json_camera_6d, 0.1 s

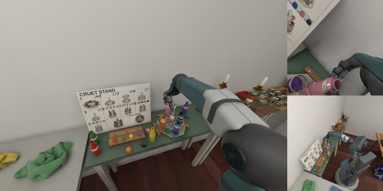R 176 64 672, 17 87 47, -27 -42 87, 29, tips 15 25 124, 24 69 125, 6 68 125. Base. Camera 570, 0 -83 -55
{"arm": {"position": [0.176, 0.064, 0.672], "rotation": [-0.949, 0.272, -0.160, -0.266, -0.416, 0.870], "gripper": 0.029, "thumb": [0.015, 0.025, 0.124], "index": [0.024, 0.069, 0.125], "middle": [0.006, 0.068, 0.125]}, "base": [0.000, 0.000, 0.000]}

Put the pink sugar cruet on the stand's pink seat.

{"arm": {"position": [0.176, 0.068, 0.674], "rotation": [-0.958, 0.245, -0.148, -0.243, -0.423, 0.873], "gripper": 0.014, "thumb": [0.016, 0.039, 0.120], "index": [0.023, 0.061, 0.123], "middle": [0.006, 0.061, 0.122]}, "base": [0.000, 0.000, 0.000]}
